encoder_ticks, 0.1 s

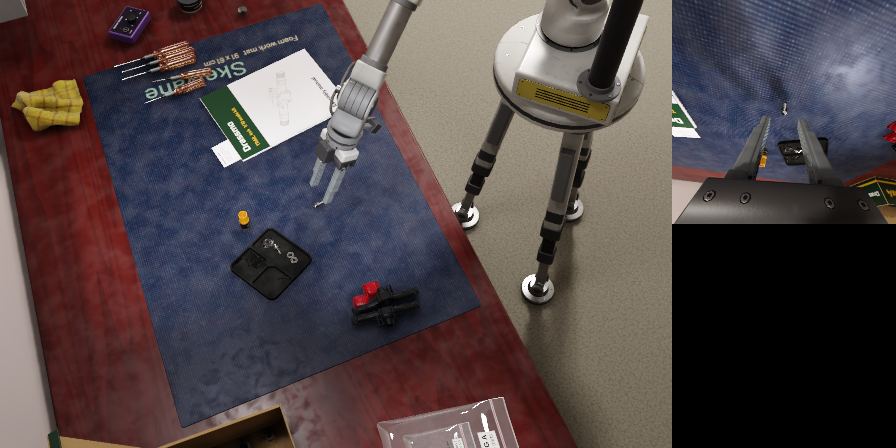R joints -40 52 28 86 -46 30 35, 365 553 56, 21 32 -93, -84 55 0, 40. Torso joints 217. Camera -109 1380 1456, 25 -46 -85, -91 -42 -4
1594,2643,2372,3023,1521,2387,2441,40,217

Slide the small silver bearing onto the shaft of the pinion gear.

1610,2612,2395,3028,1544,2418,2420,40,217
